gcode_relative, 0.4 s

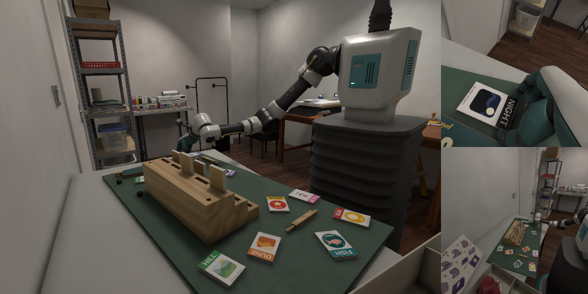R 464 -628 27, 36 -7 -93, -18 -98 1, 35, tips 15 9 124, 16 75 125, 6 43 71, -10 40 63, -21 39 57. Base. Camera 963 324 387, -59 -75 -29, -78 63 -4

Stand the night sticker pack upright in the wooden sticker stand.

G91 G1 X0.9 Y0.8 Z10.6 A0.0 B0.1 C0.6 S19.7
M100 (thumb) 0.0 1.4 -0.9
M100 (index) 0.1 -2.6 -0.1
M100 (middle) 0.0 0.1 -4.0
M100 (ring) 0.1 -0.2 -2.9
M100 (little) -0.6 0.1 -1.6
